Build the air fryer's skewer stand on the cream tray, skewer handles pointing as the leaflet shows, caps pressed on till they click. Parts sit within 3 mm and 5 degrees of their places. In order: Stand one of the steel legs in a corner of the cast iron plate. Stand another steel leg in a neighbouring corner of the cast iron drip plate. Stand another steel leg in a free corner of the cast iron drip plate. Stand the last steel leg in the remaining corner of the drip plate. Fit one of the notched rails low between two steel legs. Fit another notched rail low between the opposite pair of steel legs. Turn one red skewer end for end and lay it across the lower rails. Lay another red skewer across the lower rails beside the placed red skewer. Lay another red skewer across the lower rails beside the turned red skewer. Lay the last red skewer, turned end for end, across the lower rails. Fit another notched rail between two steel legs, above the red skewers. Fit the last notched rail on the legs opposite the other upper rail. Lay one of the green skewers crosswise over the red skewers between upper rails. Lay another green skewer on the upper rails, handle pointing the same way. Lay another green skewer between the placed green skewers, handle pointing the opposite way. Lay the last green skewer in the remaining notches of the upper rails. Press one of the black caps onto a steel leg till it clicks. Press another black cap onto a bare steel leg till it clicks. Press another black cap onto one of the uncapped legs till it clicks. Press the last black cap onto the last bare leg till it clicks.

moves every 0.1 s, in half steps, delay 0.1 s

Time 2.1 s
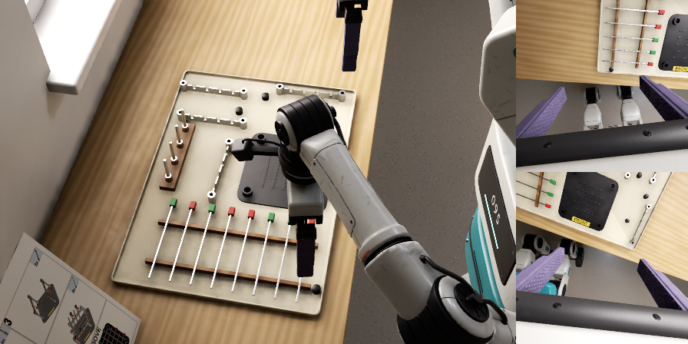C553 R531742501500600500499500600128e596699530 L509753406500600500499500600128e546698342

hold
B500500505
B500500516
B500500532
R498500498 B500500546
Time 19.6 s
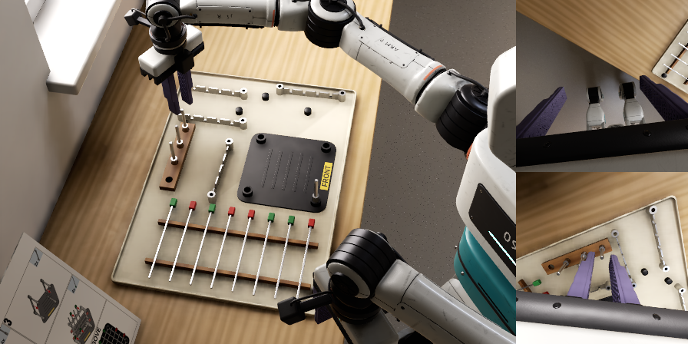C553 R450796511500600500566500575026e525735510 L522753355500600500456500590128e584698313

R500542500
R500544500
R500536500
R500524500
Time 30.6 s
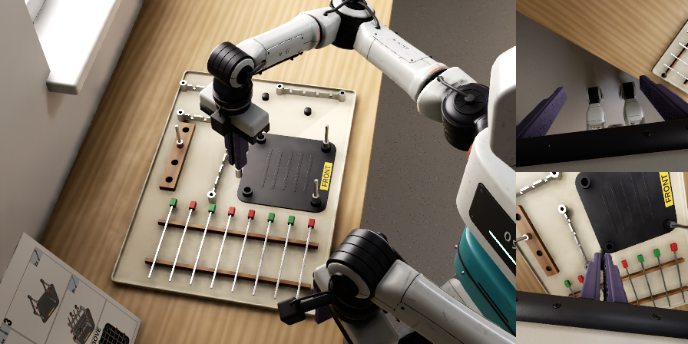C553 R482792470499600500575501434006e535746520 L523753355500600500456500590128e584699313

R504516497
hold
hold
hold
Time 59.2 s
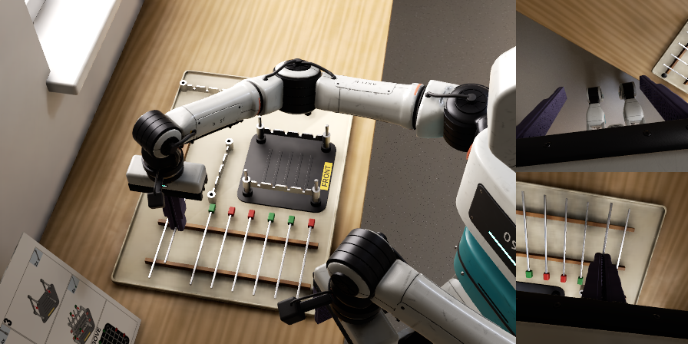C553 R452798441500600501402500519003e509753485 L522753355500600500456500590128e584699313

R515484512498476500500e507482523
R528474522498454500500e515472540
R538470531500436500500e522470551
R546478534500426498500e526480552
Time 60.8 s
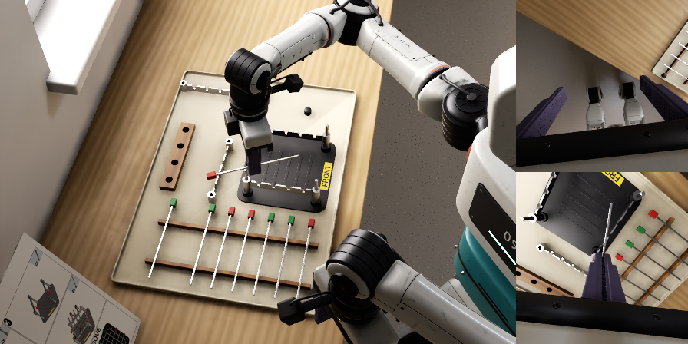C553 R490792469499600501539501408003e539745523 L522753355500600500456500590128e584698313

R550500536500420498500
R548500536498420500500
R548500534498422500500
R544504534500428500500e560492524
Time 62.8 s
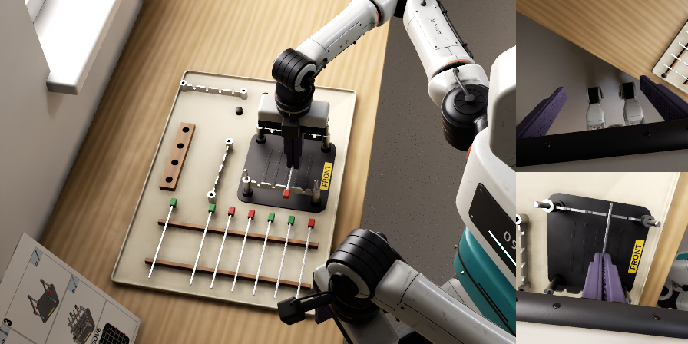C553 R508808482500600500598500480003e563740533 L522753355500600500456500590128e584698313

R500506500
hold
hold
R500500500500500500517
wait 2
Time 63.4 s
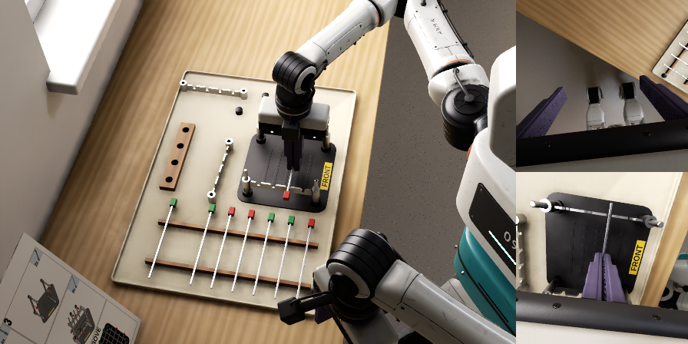C553 R508809482500600500598500480003e563739533 L522753355500600500456500590128e584698313

hold
hold
hold
R500486498
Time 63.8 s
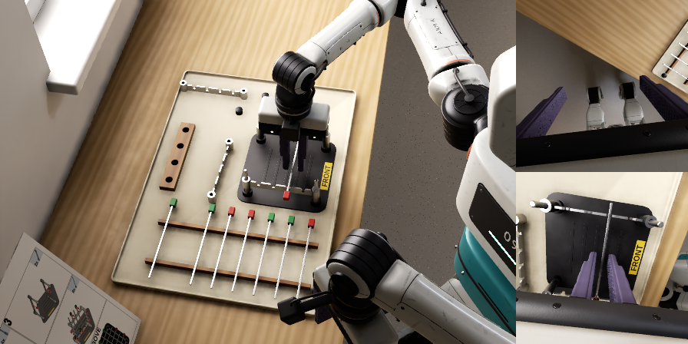C553 R508809482500600500598500480020e563739533 L522753355500600500456500590128e584698313

R500458498
R500446484
R503452458
R505468426
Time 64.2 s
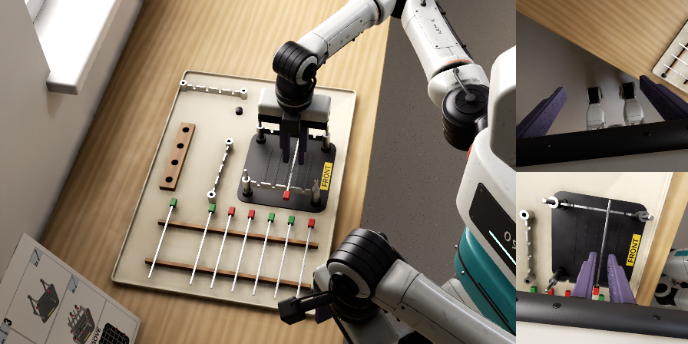C553 R508799477500600499598500480020e560740532 L523753355500600500456500590128e584698313

R507486396
R509498378
R508502374
R507510376
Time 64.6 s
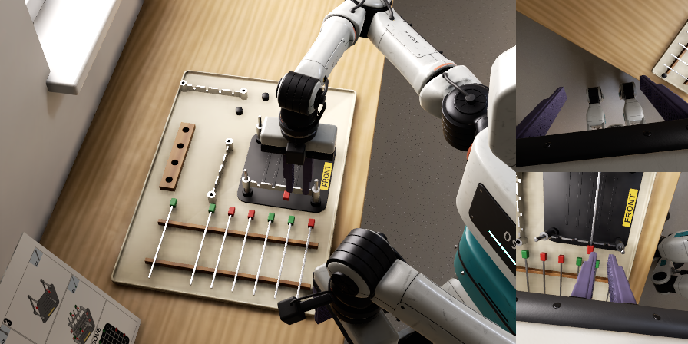C553 R509797452500600500598500480020e536746520 L522753355500600500456500590128e584698313

R509524380500500500500e399522407
R509542398
R503562430
R503566462
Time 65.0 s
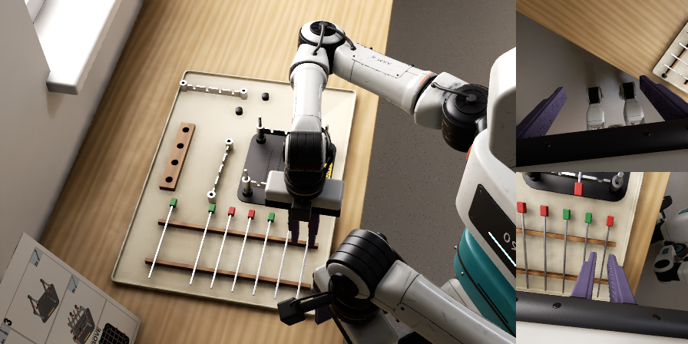C553 R511808429500600501598500480020e519751503 L522753355500600500456500590128e584699313

R502550486
R500532498
R500520502
R500512502
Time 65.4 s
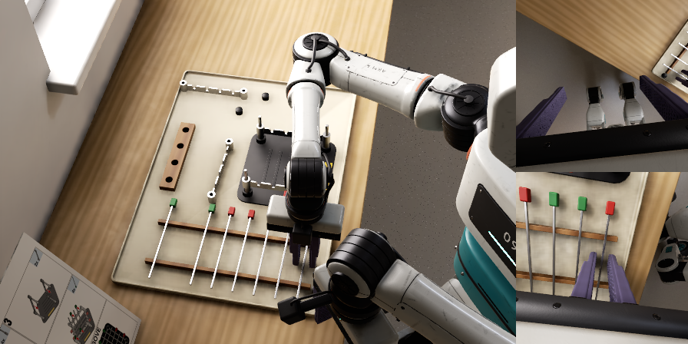C553 R511814429500600500598500480020e519754503 L522753355500600500456500590128e584699313

R500506500
hold
hold
R500500500500500500480
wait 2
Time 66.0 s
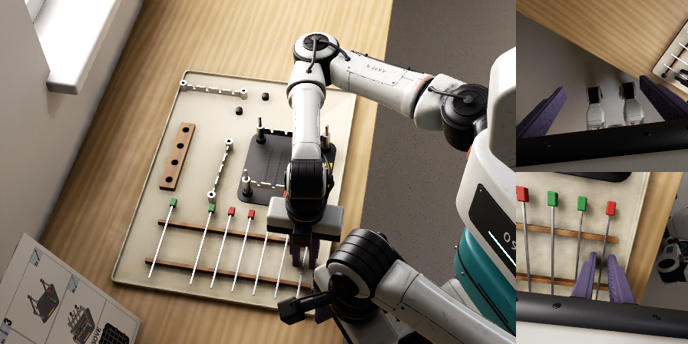C553 R511815429500600500598500480020e519755503 L522753355500600500456500590128e584699313

hold
hold
hold
R500490500
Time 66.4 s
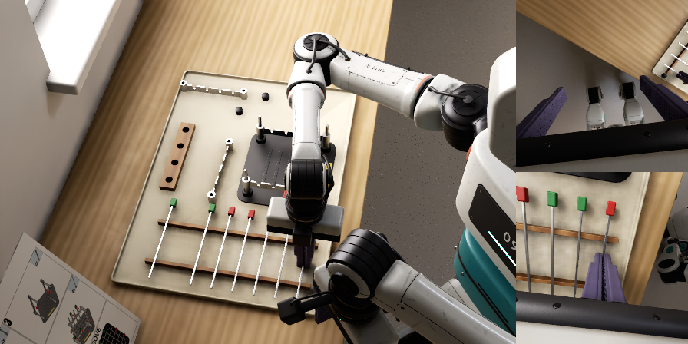C553 R511815429500600500598500480003e519755503 L522753355500600500456500590128e584699313

R500472500
R500454500
R500442500
R500440500
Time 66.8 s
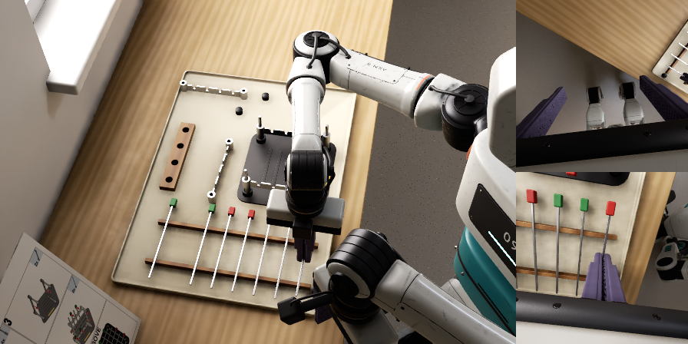C553 R511806429500600500598500480003e518752502 L522753355500600500456500590128e584699313

R500448500
R500466500
R500486500
hold
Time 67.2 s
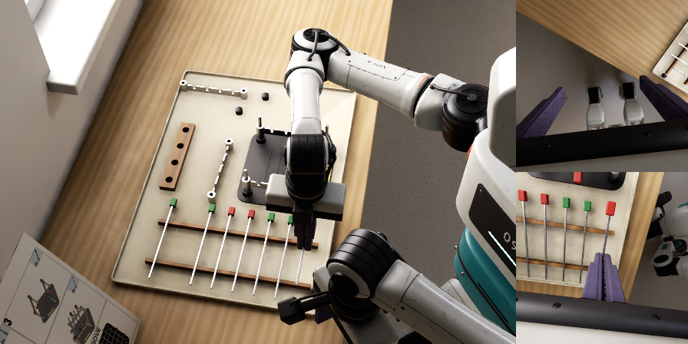C553 R511798429500600500598500480003e517750501 L522753355500600500456500590128e584699313

R500500500
hold
R500486504
R499462508
R502438529
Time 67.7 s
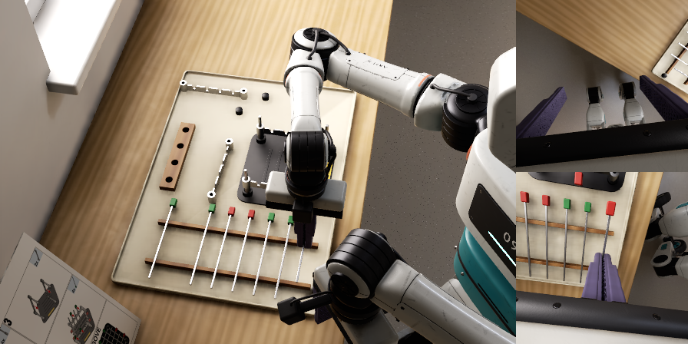C553 R511792430500600500598500480003e517748501 L522754355500600500456500590128e584699313

R504420563
R508430598
R511462622
R511488636
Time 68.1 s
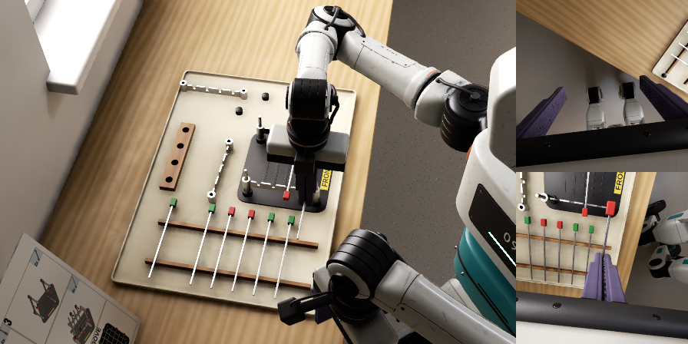C553 R512781449499600499598501480003e530744516 L522754355500600500456500590128e584699313

R511500640
R510516628
R510544610e625496550
R506562579e599498530
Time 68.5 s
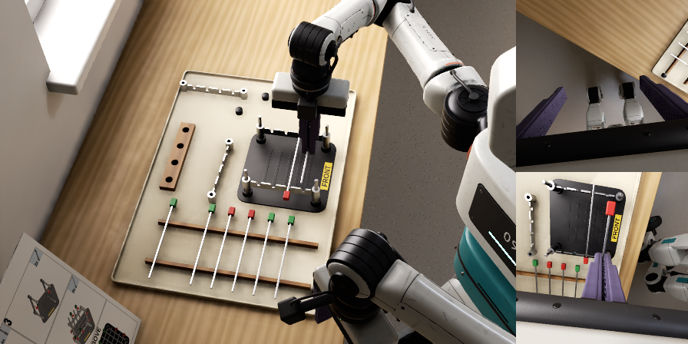C553 R515785477500600500598500480003e560742532 L523753355500600500456500590128e584699313

R503564541
R502548516
R500522504
hold
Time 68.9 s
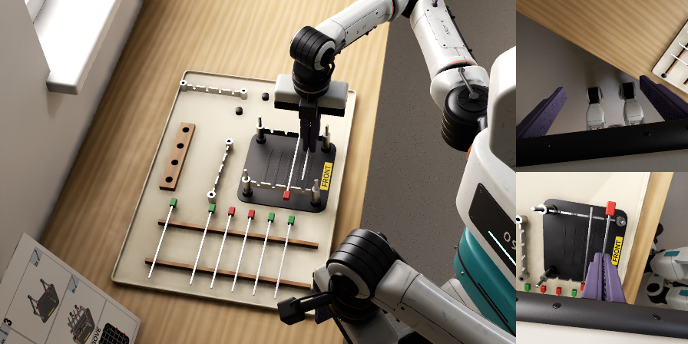C553 R515795482500600500598500480003e568741534 L522754355500600500456500590128e584699313

hold
R500514500
R500530498
R500542498
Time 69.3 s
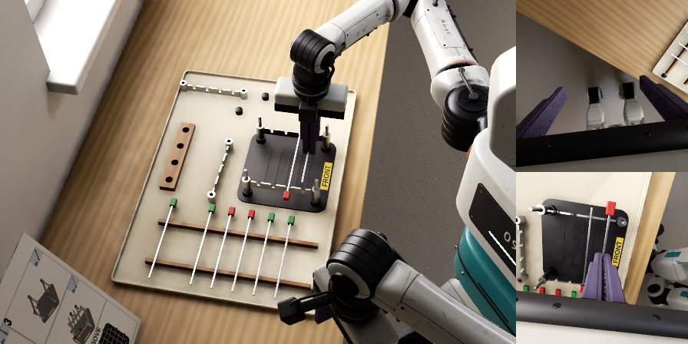C553 R515799482500600500598500480003e569741534 L522753355500600500456500590128e584699313

R500546500500498500500
R500540500
R500530500
R500520500
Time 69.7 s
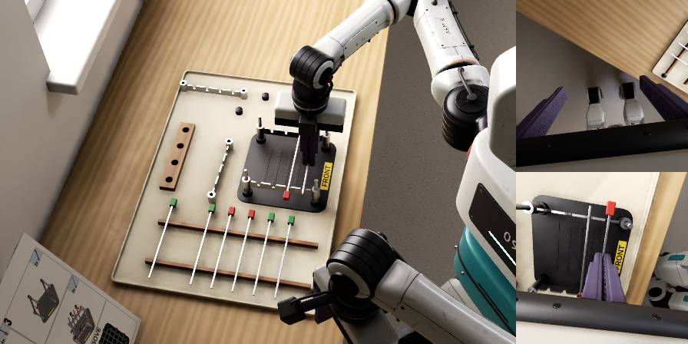C553 R515807482500600500598500481003e569740534 L522753355500600500456500590128e584699313

R500512500
hold
hold
hold
R500500500500500500517
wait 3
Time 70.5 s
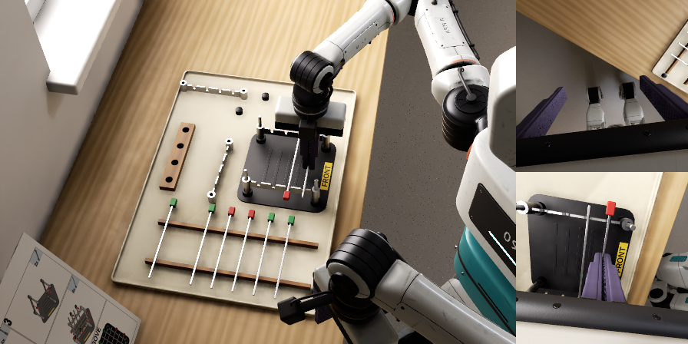C553 R515809482500600500598500481003e570740534 L522753355500600500456500590128e584699313

hold
hold
R498486498
R498462498
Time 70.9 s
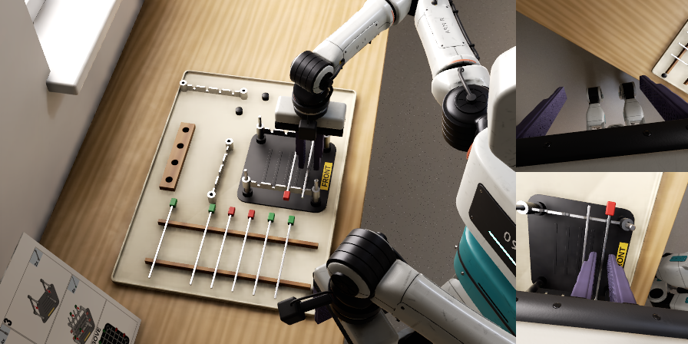C553 R515808482500600500598500481020e570740534 L522753355500600500456500590128e584699313

R492454487
R476468465
R455484438
R438494414
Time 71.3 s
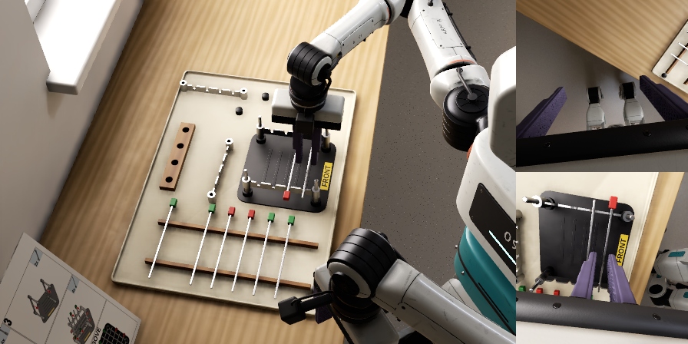C553 R512800477500600500598500481020e558742531 L523753355500600500456500590128e584699313

R428500398
R425500392
R425500392e384518415
R425500394e399510407
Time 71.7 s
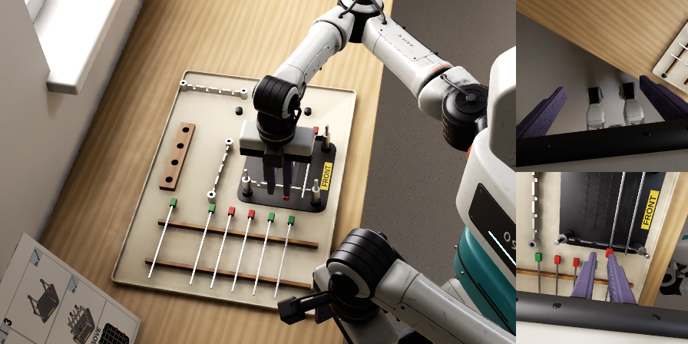C553 R496800454501600500598499481020e529747515 L522753355500600500456500590128e584698313

R433512407e424508418
R448536429e450516435
R465554455
R484562480
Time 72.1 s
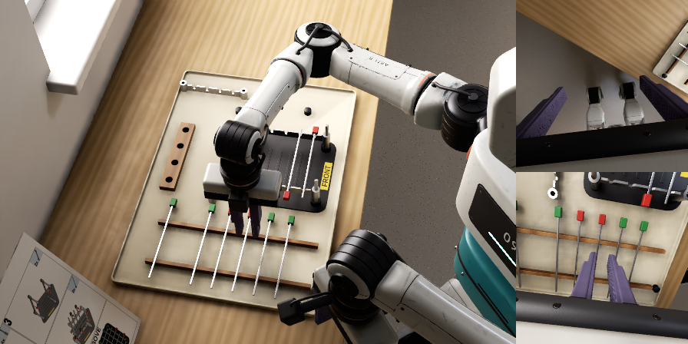C553 R483805436501600501598499481020e517750500 L522753355500600500456500590128e584698313

R495554495
R500534502
R500516502
hold
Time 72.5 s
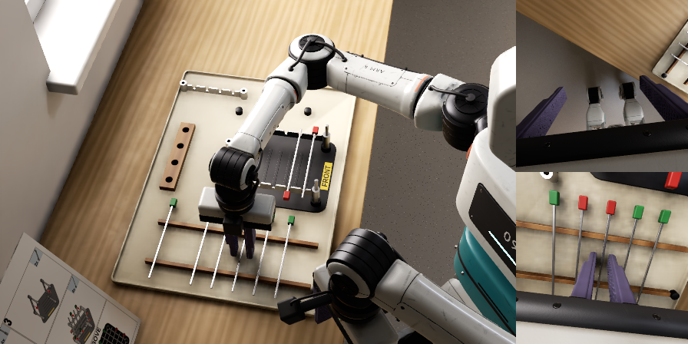C553 R482815434500600500598500481020e517753500 L522753355500600500456500590128e584699313

hold
hold
R500500500500500500480
hold
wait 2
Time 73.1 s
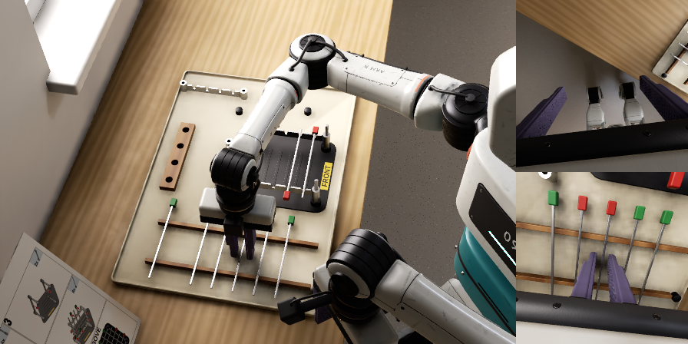C553 R481815434500600500598500481004e517753500 L522753355500600500456500590128e584699313

hold
hold
R500490500
R500472500
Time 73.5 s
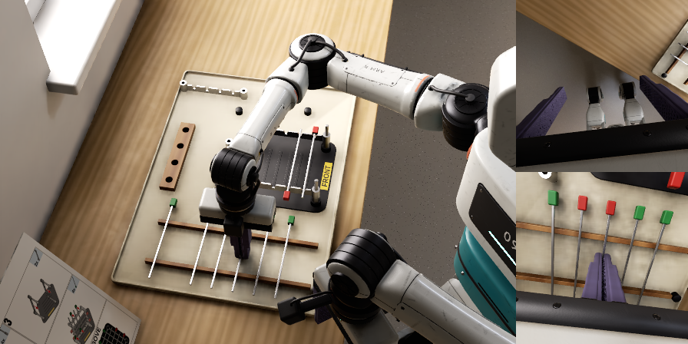C553 R481814434500600500598500481003e517753500 L522754355500600500456500590128e584699313

R500452500
R500440500
R500440500
R500448500
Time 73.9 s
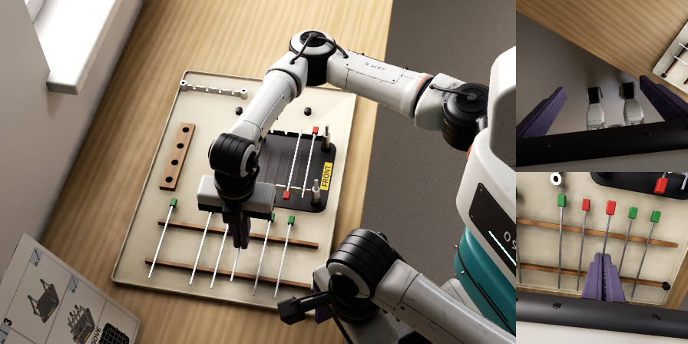C553 R481802434500600500598500481003e516749500 L522753355500600500456500590128e584699313

R502466500
R500486500
hold
R500500500
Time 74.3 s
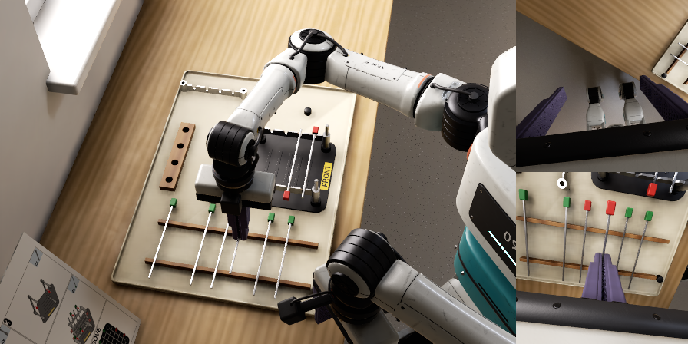C553 R481798434500600500598500481003e516748499 L522753355500600500456500590128e584699313

hold
R503492510
R509478525
R520464551
R530458580
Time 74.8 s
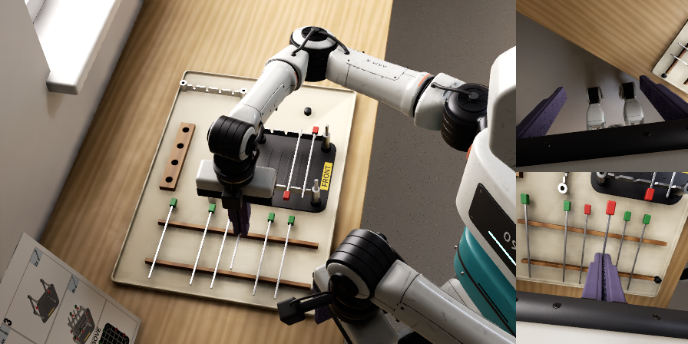C553 R483795438500600500598500481003e519747504 L522754355500600500456500590128e584699313

R538466601
R543484610500502498500
R544496614
R544500616
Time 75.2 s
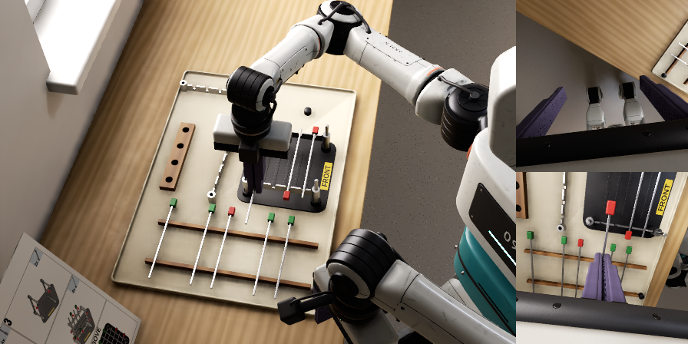C553 R491789461500600500598500480003e537744521 L522754355500600500456500590128e584699313

R539502606
R533504589
R524514563e561500528
R512530534
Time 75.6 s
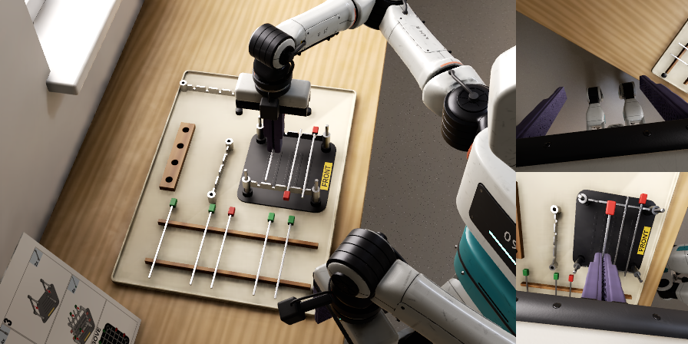C553 R500790483500600500598500480003e555743530 L523753355500600500456500590128e584699313

R502532512
R502518502
hold
hold
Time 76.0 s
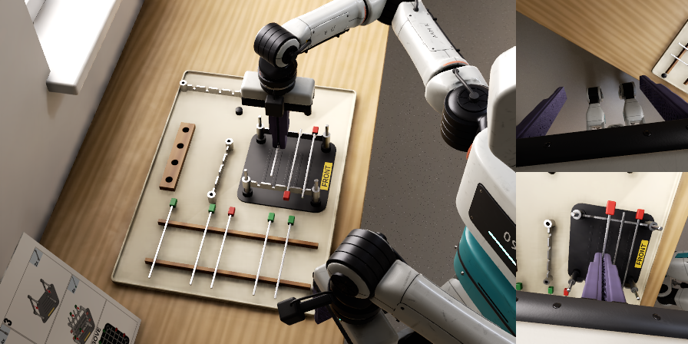C553 R501795485500600500598500480003e558743531 L522753355500600500456500590128e584699313

hold
R500514500
R500532500
R500544500
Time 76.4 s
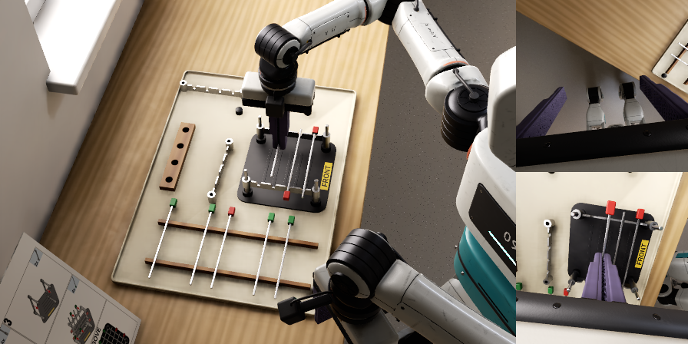C553 R501798485501600500598499480003e558743531 L522753355500600500456500590128e584699313

R498548500
R500542500
R500530500
R500520500
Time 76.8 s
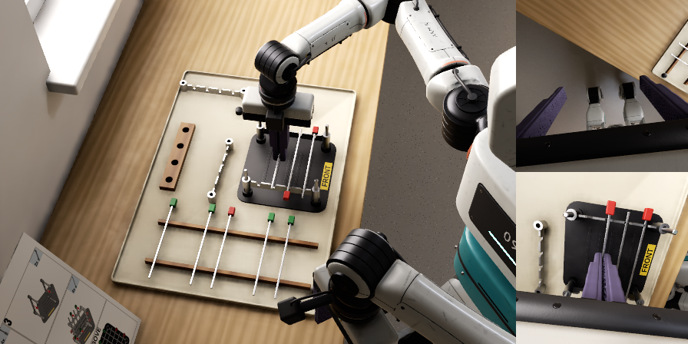C553 R501806485501600500598499480003e559742532 L522753355500600500456500590128e584699313

R500512500
R500506500
hold
hold
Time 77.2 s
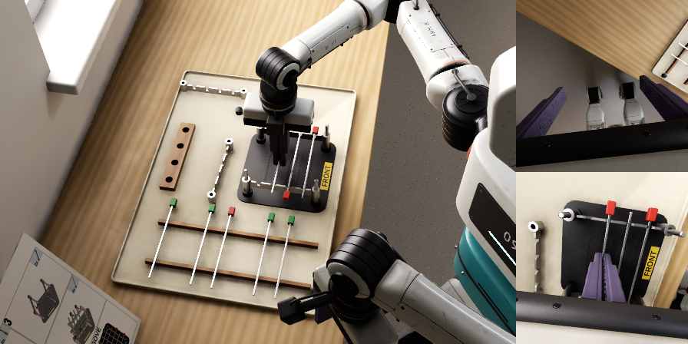C553 R501809485500600500598500480003e559742532 L522753355500600500456500590128e584699313

R500500500500500500517
hold
hold
hold
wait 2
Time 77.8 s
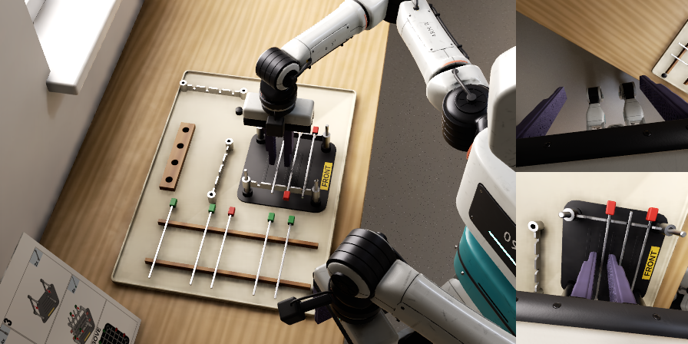C553 R501809485500600500598500480020e559742532 L522753355500600500456500590128e584699313

R500496500
R500474500
R497448494
R483424472
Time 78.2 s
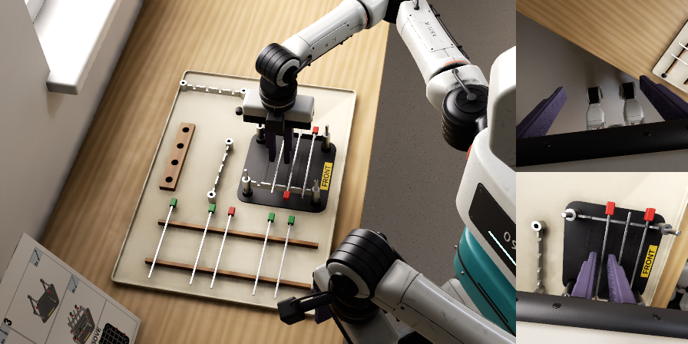C553 R500801484500600500598500480020e558742531 L523753355500600500456500590128e584699313

R468416448
R452442419
R438476396
R432504385e387510421 Le500500500
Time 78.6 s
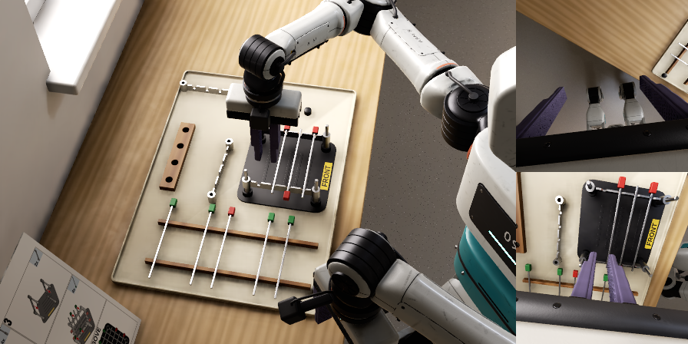C553 R488790465501600500598499480020e538745522 L522753355500600500456500590128e584699313

R430524382e400508415
R432548385
R439570394
R453580422
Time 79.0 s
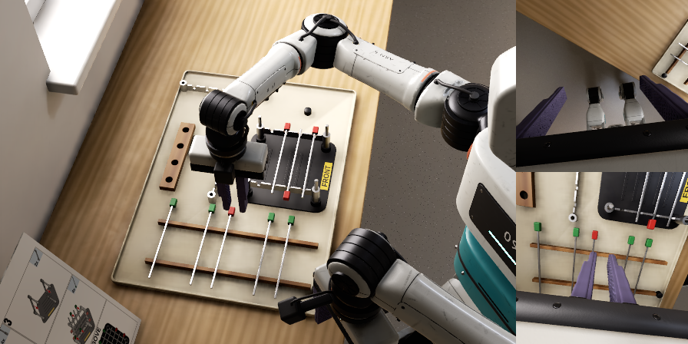C553 R476800443502600501598499480020e518748502 L522753355500600500456500590128e584698313

R470578452
R485558478498500504500
R495538493
R498526500
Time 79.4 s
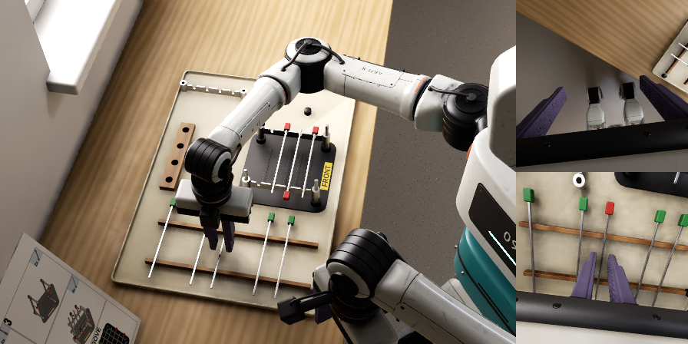C553 R472813436501600500598500480020e515752497 L522753355500600500456500590128e584698313

R500518502
R500508502
hold
hold
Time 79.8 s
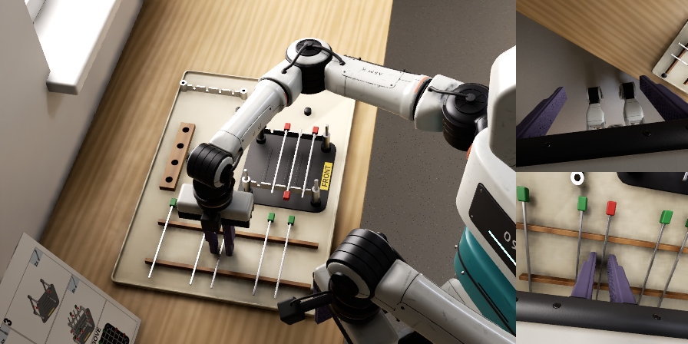C553 R472815437500600500598500480020e515753498 L522753355500600500456500590128e584698313

R500502500500500500480
hold
hold
hold
hold
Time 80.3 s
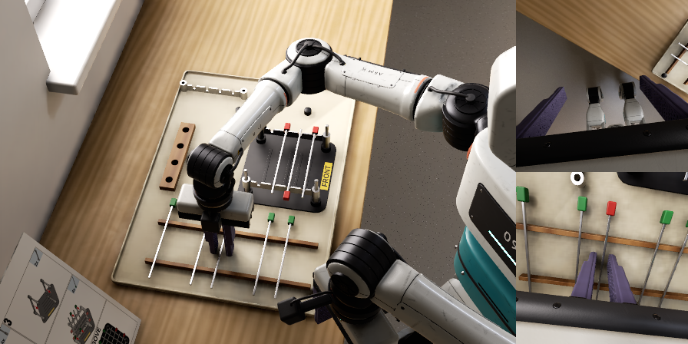C553 R472815437500600500598500480003e515753498 L522753355500600500456500590128e584698313

hold
R500490498
R500472498
R500452500
